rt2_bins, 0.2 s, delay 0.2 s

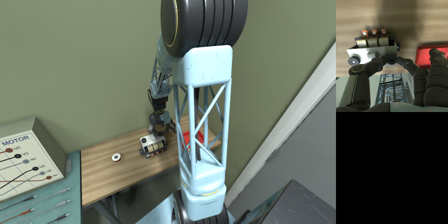R 499 -152 971, 0 -2 -100, -30 -95 2, 21, tips 0 -24 175, 30 103 173, 0 20 177, -30 103 173. Camera 8 153 1648, 61 -44 -66, -59 -81 0

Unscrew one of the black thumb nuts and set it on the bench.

0 128 128 129 127 128 198 245 128 127 129 128 127 128 128 129 129 128 128 128
